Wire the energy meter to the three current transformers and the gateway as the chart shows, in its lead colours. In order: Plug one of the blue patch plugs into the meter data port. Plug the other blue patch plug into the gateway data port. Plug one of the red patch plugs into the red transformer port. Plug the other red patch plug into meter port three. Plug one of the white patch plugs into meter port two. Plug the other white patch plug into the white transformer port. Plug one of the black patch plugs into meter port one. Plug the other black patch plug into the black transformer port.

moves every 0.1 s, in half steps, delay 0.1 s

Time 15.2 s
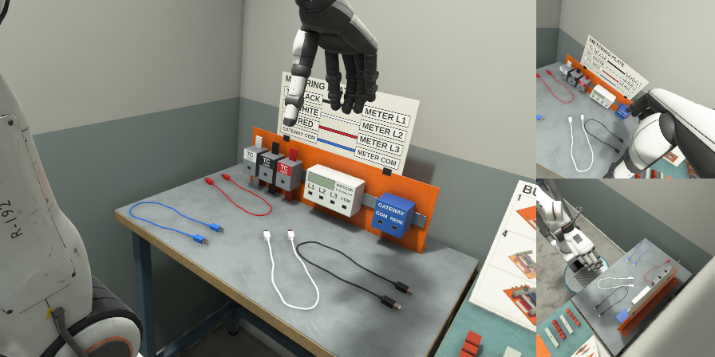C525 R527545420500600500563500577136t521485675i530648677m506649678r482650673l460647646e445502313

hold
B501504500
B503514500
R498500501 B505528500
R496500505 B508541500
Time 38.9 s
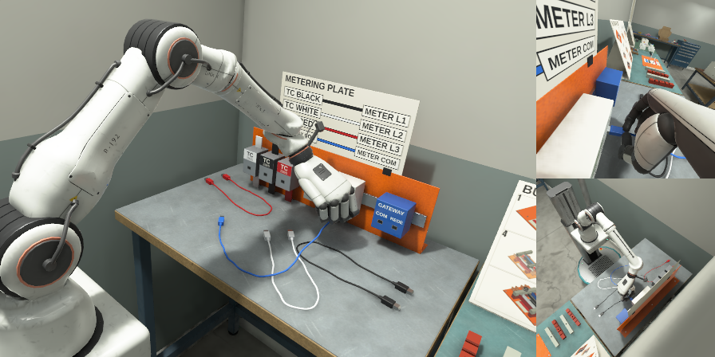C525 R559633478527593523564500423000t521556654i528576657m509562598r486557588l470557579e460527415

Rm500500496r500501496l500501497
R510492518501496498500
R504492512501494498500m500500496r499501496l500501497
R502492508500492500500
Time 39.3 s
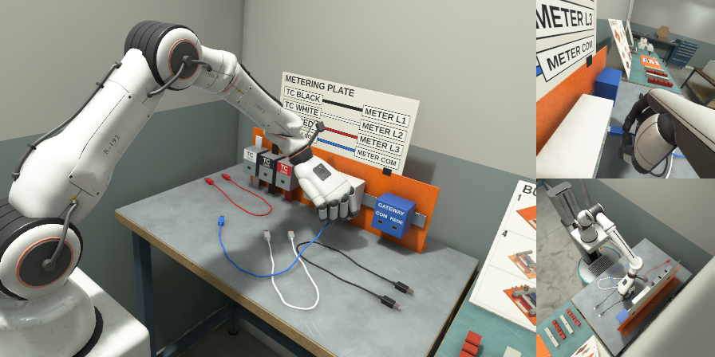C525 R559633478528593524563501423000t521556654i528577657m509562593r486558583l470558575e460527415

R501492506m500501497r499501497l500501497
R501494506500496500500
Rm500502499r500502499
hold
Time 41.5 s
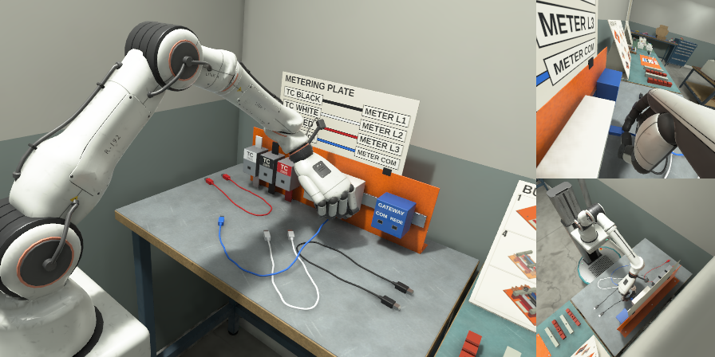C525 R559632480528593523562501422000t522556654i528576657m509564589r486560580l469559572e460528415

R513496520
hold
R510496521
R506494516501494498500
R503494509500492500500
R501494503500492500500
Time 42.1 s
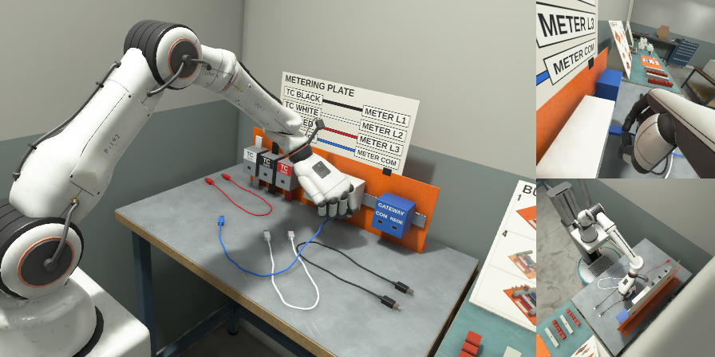C525 R559632480528593524563501423000t522556654i528576657m509564589r486560580l469559572e460527415

R497496501500492500500
R497496501
hold
hold
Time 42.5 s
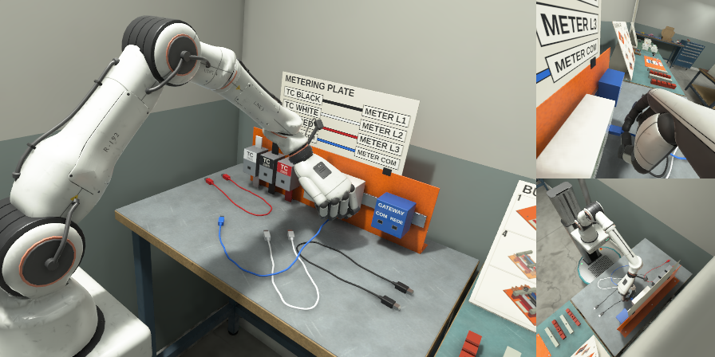C525 R559632480527593525566501425000t522556654i528576658m509564589r486560580l469559572e459525413

R496496499
R495496497
hold
R495496497
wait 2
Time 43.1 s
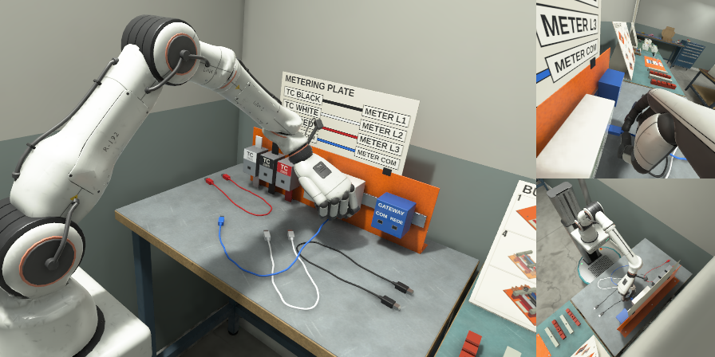C525 R559632479527593525567501425000t523556654i528576658m509564589r486560580l469559572e459525413

hold
R495496497t503506496i500492494m500499503r500499502l501499502
R493494496t502496499i499503497m500499508r500499505l501498507
R493492496t502489500i498512499m499498514r500499509l501497511
R492488495t501489501i498514500m499499512r500498507
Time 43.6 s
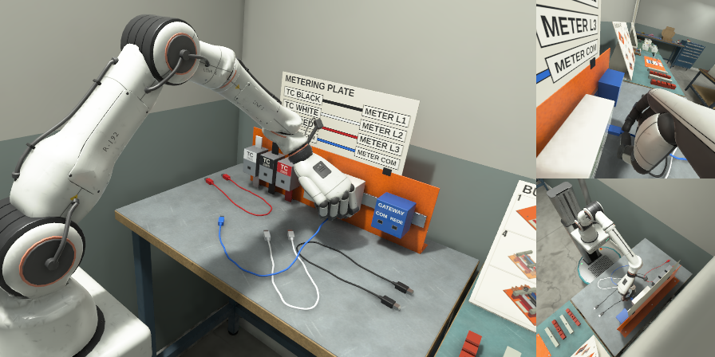C525 R558632479527593525567501425000t524555654i527576657m509563593r486559582l469558574e459525413

R491486492t500492501r500499503l500499506
R485480490i499503500m500500503r500500503
R476472489500498500500r500500503
R455464488500494500500l501500501
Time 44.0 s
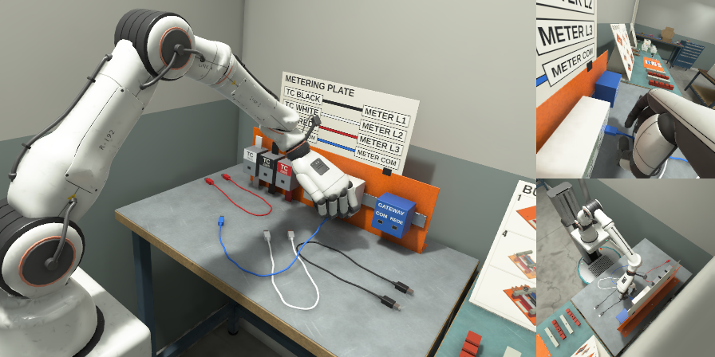C525 R556629478527593525567501425010t525544655i525590657m509562605r486558589l469556584e457522411

R434462488500488500500r500499502
R412468493501482498500r500499502
R398478498501476498500
R394488505500470500500
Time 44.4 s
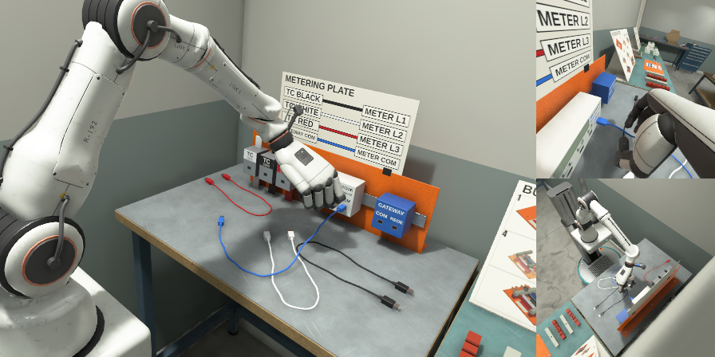C525 R543621476526593528573501431010t525544655i525589657m509561605r486557593l470556585e447513403

R396498509502466501500
R402506511503464499500
R404512512503462499500
R405518514502462501500
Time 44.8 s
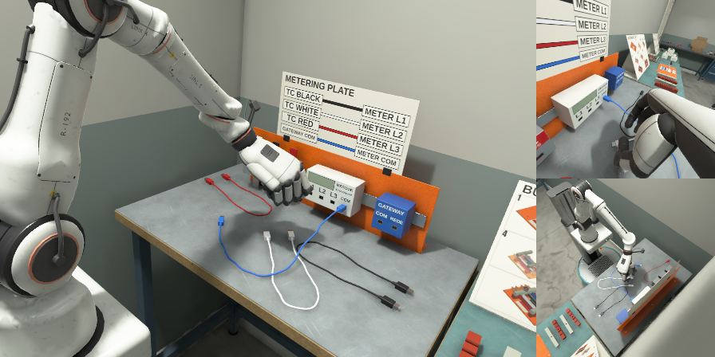C525 R520620479520592535587500451010t525544655i525589657m509561605r486557593l470556585e436506393

R405524514503462502500
R404532516503462502500
R408538517502466501500
R410550518502470501500
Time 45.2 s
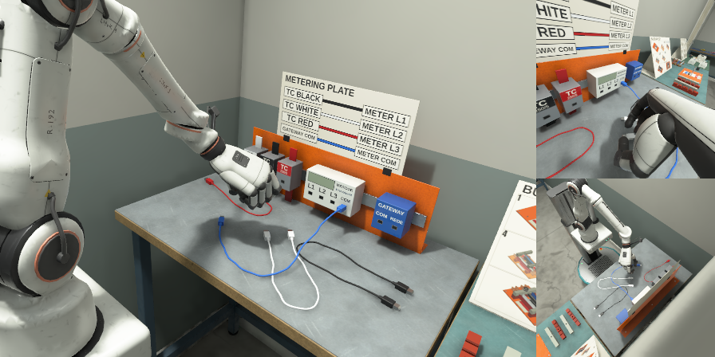C525 R499626482510591540597499477010t525544655i525589657m509561605r486557593l470556585e430503386

R418560516503476502500
R437564512502484504500
R461560508501490503500
R481548504
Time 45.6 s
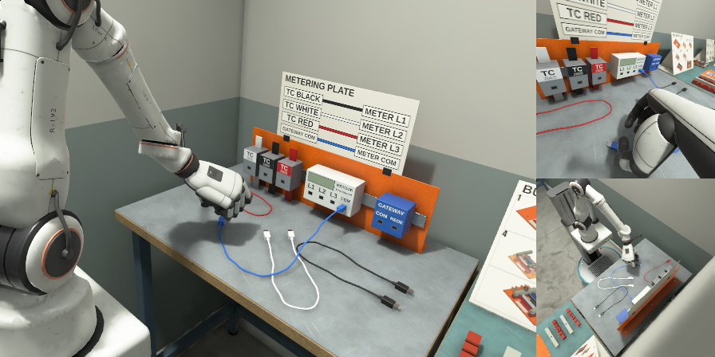C525 R481638486503591542600499495010t525544655i525589657m509561605r486557593l470556585e428505390

R493532500
R498516499
hold
hold
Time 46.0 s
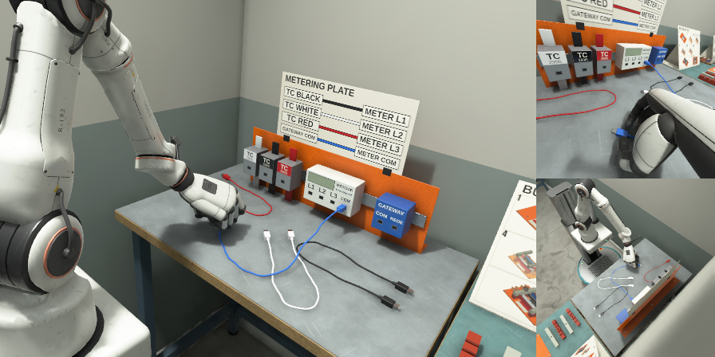C525 R478646487501591542600500497010t525544655i525589657m509561605r486557593l470556585e429507397

hold
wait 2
R502498497
hold
R501498498
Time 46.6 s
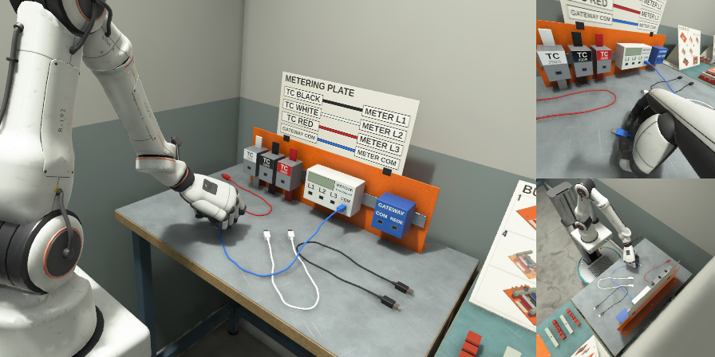C525 R478646487501591542600500497010t525544655i525589657m509561605r486557593l470556585e429507397

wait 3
R504500498
R508504498
R512506500500502500500
R509506501
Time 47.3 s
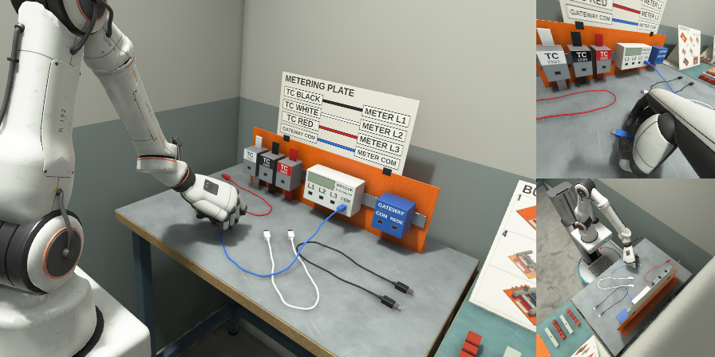C525 R479646487501591542600500497010t525544655i525589657m509561605r486557593l470556585e430507397

R504506501
R501508498
R499510497
R499510497
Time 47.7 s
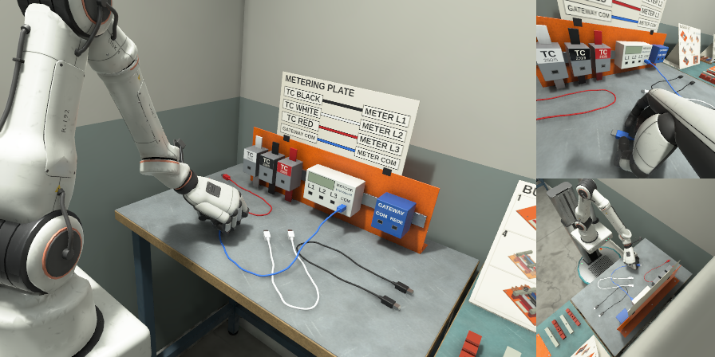C525 R480648488501591542600500496010t525544655i525589657m509561605r486557593l470556585e430508399

R499510497
R501508498
R501506498
R502504497
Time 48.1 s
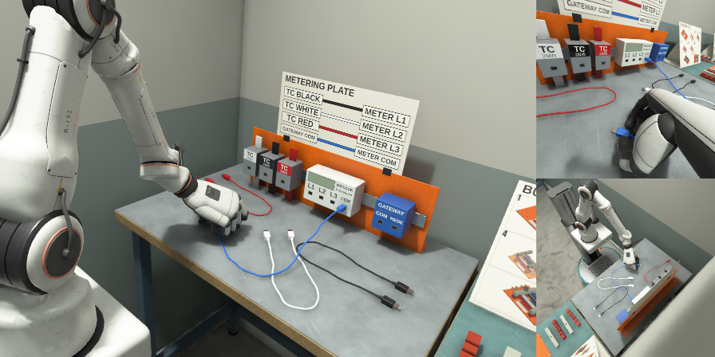C525 R480651488501591542600500496010t525544655i525589657m509561605r486557593l470556585e431509401

R499504497
R499506497
R501498498
hold
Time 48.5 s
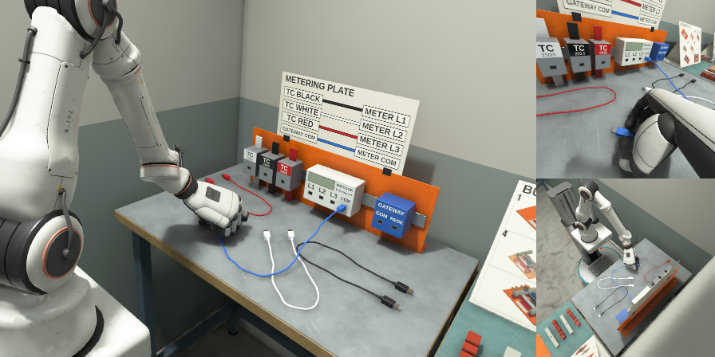C525 R480651488502591542600500496010t525544654i525589656m509561605r486557593l470556585e431509402

hold
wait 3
R499498497t500504500i500496500
Ri500495500
Rt499504500
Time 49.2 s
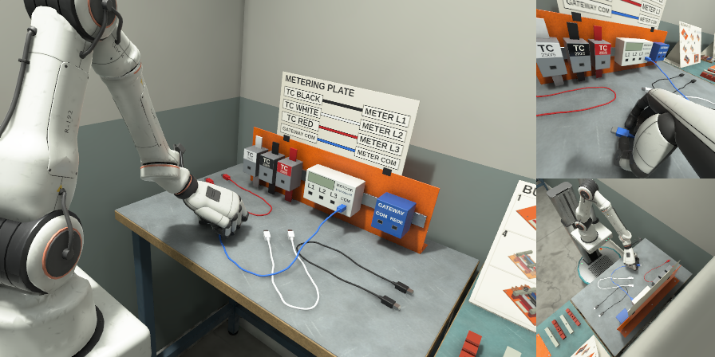C525 R480651488501591542600500496007t525546655i525588657m509561605r486557593l470556585e431509402

Rt500503500i501495500
Ri501495500
Rt500503500i500498500
Rt500500499i500499499l500500499
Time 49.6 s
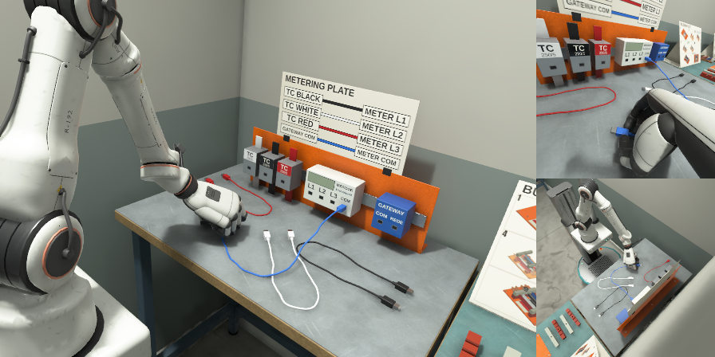C525 R480651488501591542600500496002t525549655i526583657m509561605r486557593l470556585e431509402

Rt500503497i500496497m500500496r500501497l500500497
Rt501506497i501493496r500500496l501500496
Rm500500495r500500496l501501496
Ri501495498m500500495r500500496l501501496
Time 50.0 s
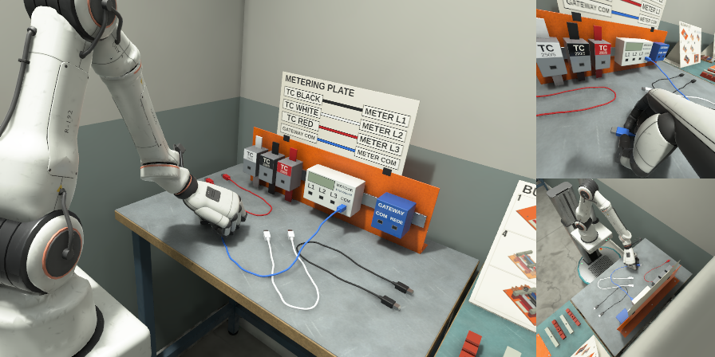C525 R480651488501591542600500496001t525549654i526582656m509561602r486557590l470556582e431509402

Rt500502499i500497499r500500496l501501496
Rt500502500m500500496r500501496l500501497
Rm500500496r499501496l500501497
Rm500500496l500501497
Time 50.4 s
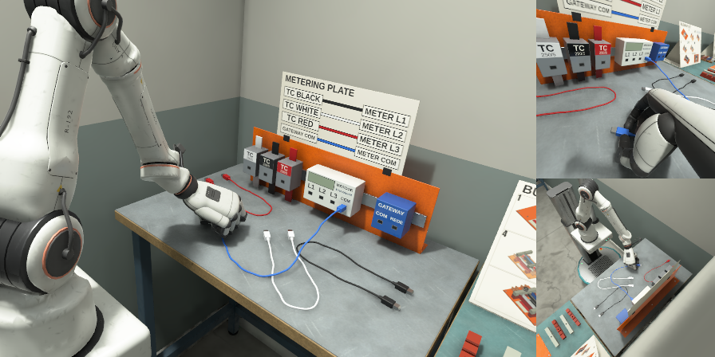C525 R480651488501591542600500496002t525549654i526582656m509562596r486558585l470557577e431509402

Rt500504498m500501497r499501497
R501490498t501505498i501496498m500501497l500501498
R502482497m500501497r500502498l500501498
R506474494500502500500i501495498m500501497r500502498
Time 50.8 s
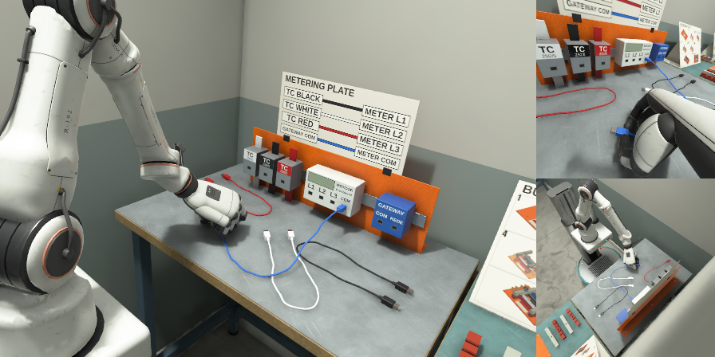C525 R480650488501591542600500496002t525549654i526582656m509563592r486559582l469559574e431509401

R514466490t500505498m500501498r500502498
R531456482502504501500l500500499
R546450473502508501500r500501498
R563450465500512500500
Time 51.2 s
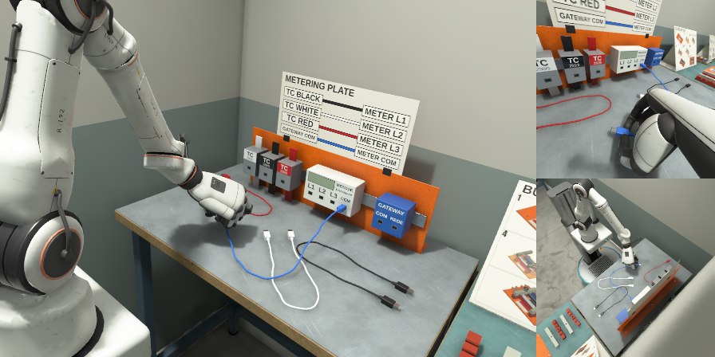C525 R485642485502590543600501494002t525549654i526582656m509564589r486561580l469559573e430506395

R577454459500516500500
R583462456501520498500
R587468454501524498500
R586474456501526498500t501506498i501493498
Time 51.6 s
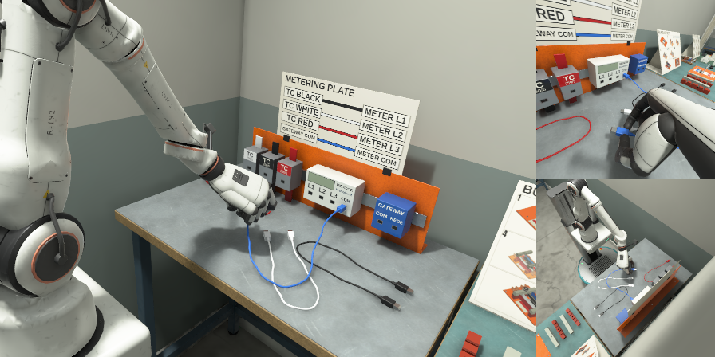C525 R505632475508590543598501479002t524550654i526582656m509564589r486561579l468559572e432503385

R588478457501528498500t501508497i501492497
R589482458499530497500t501509497i502491496
R590484461499530497500t501510496i502490495
R592488462501530498500t501511495i502489494
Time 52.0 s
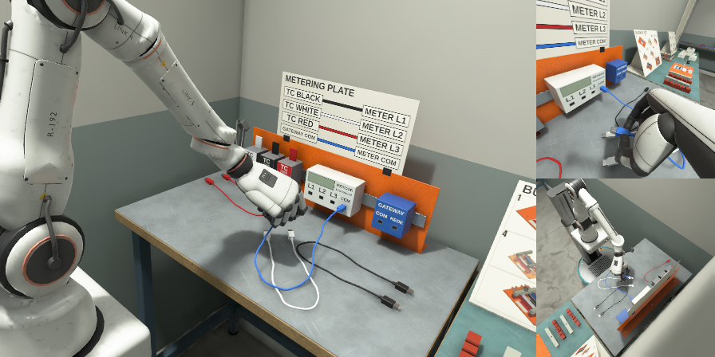C525 R522628467516590541592501461002t525550654i526582657m509564589r486561579l468559572e435504385

R593490463501530498500
R592494465499528497500
R594496468499526497500
R596500474499524497500
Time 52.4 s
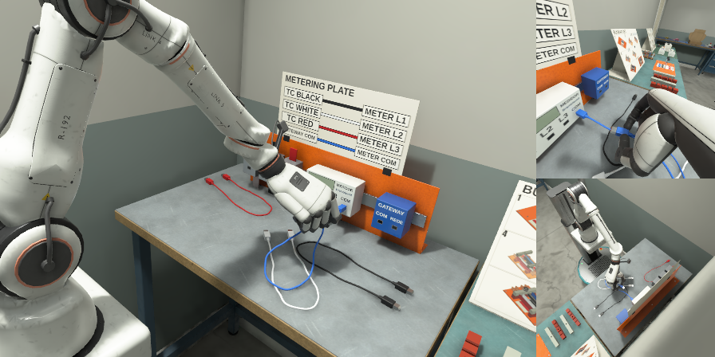C525 R543627459524590537582502443001t525550654i526582657m509564589r486561579l468559572e442506389

R598502478499522497500
R599508483499520497500
R595512493501516496500
R579516506501510496500
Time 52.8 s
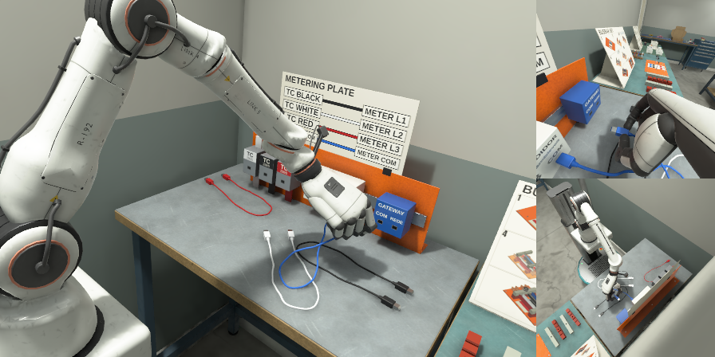C525 R565628454530590533573502431001t525550654i526582657m509564589r486561579l468559572e454512395

R558516516499506497500
R537512520
R521510516
R506504509
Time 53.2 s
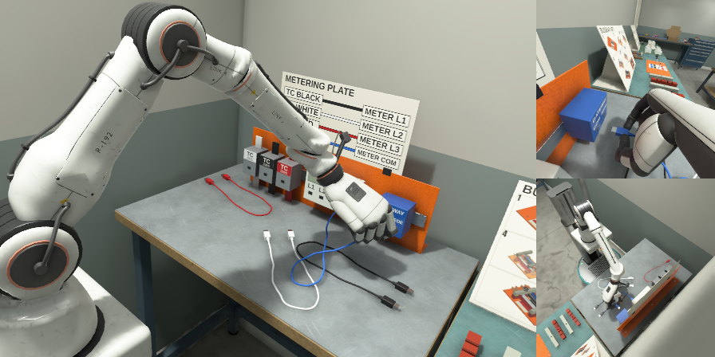C525 R577631457531590532570501428001t525550654i526582657m509564589r486561579l468559572e463520401

Rt500507497i501493496m500501499
R498498499501500498500t500504498i501495497
hold
hold
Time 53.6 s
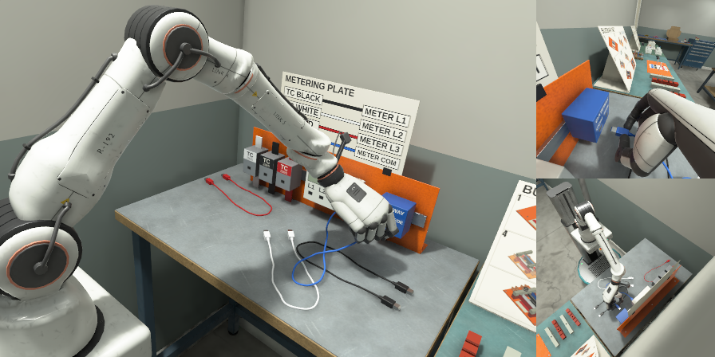C525 R578632458532589532570501428002t524549654i526582656m509565589r486561579l468559572e464521402

Ri501495498
hold
R496498499
hold
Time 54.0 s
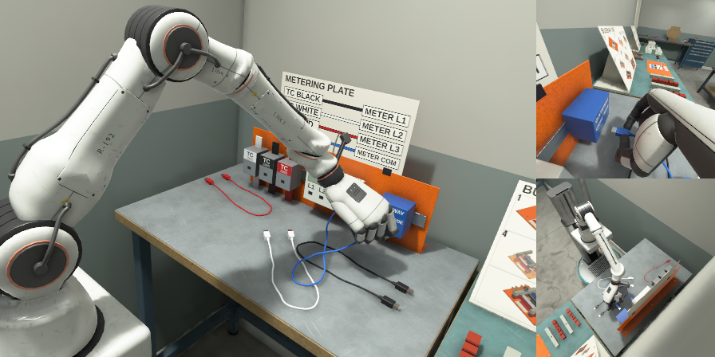C525 R578632458532589532570501428003t524549654i526582657m509565589r486561579l468559572e464521402

hold
hold
R508496513
R517494525499498502500
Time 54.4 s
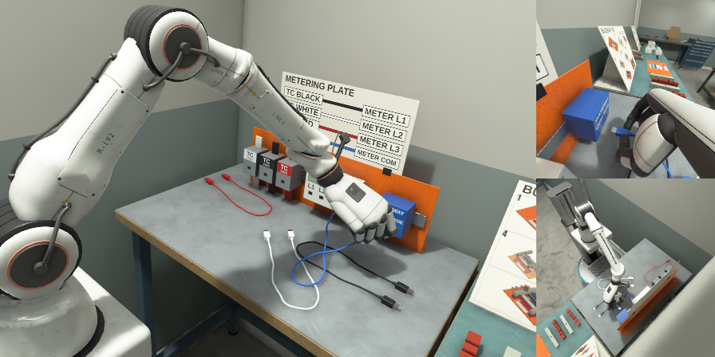C525 R577632458532589532570501428003t524549654i526582657m509565589r486561579l468559572e464521402

R516494523
R511496512t501506498i501494497
R507498507t501508497i501493496
R506498506t501505499i501495498
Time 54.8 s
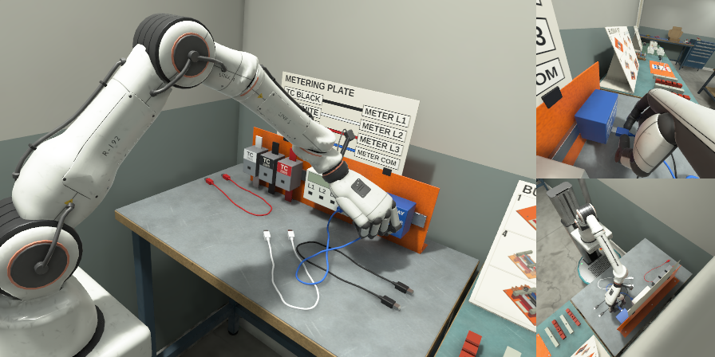C525 R581631463531590532570501429003t525549654i526582656m509565589r486561579l468559572e466523404

hold
R500500500
R501500498t500505498
hold
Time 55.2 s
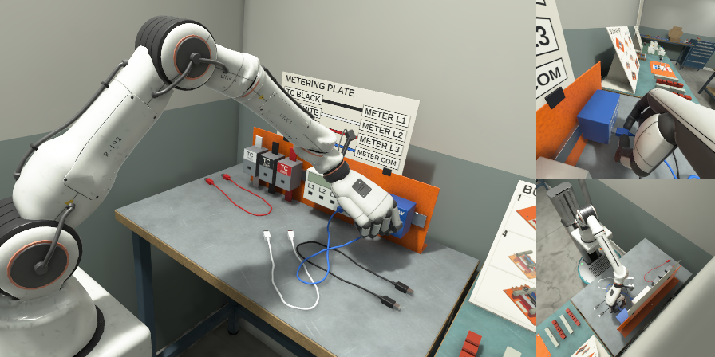C525 R581632463531590532570501429003t525549655i526582657m509565589r486561579l468559572e467524405

hold
hold
R500498500t501506498i501494497m500499500
R499498502i501493496
R501498503t501507497
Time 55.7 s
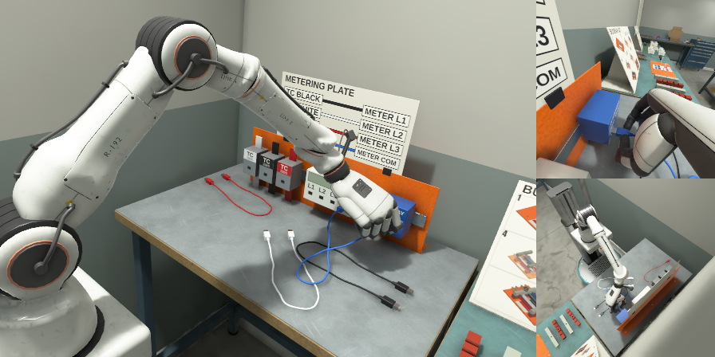C525 R582632463531590532570501429002t524549655i526582657m509564589r486561579l468559572e467524405

R504498505t502509497i502491496
R506498506t502510496i502490495
R506498509t502512495i502488494
Rt502513494i502487493
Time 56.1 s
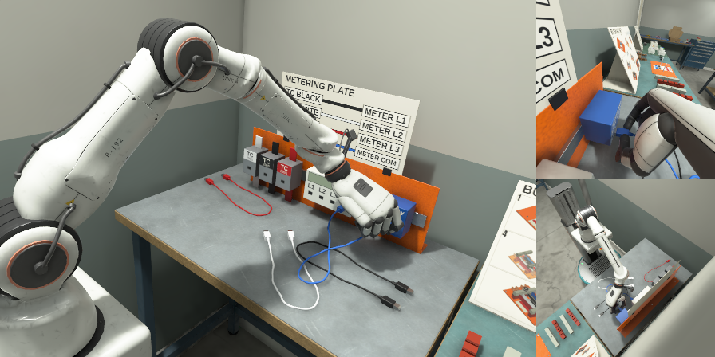C525 R582632464531590532570501429001t524550654i526582656m509564589r486561579l468559572e468525405

R502496504t503515494i503485492
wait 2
R498498499t502508497i502492496
R494498494t500500499i500499500
R494498494499502502500t500499500i500501500
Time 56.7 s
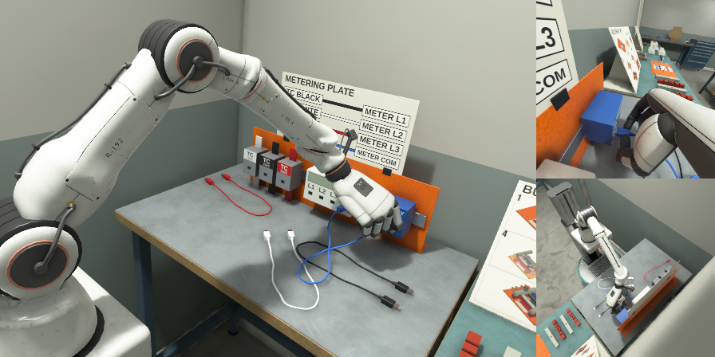C525 R583632465531589532570501429001t523550654i526582657m509564589r486561579l468559572e468525406

R495498492t499498500i499502500
R489502488498504503500t500498500i500502500
R481502481496506502500i500502500
R482502484496506502500
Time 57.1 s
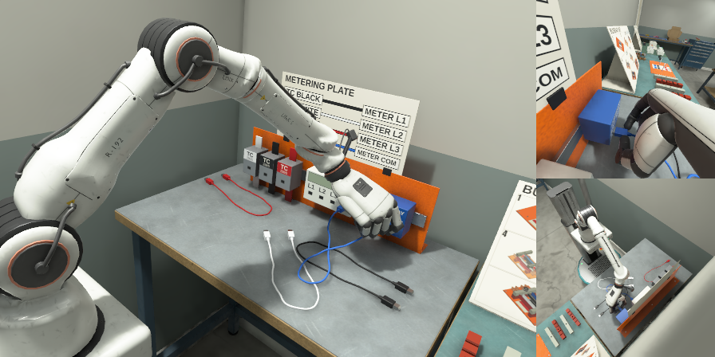C525 R581632463531590530569501428005t523547654i525584657m509564589r486561579l468559572e467525405

R487500487498504503500t500501500i499502500m500499506r500498505l501498504
R493500493498502503500t501500500m500499508
Rm500501510r500498510l501497508
Rm500500509r500498507l500499505
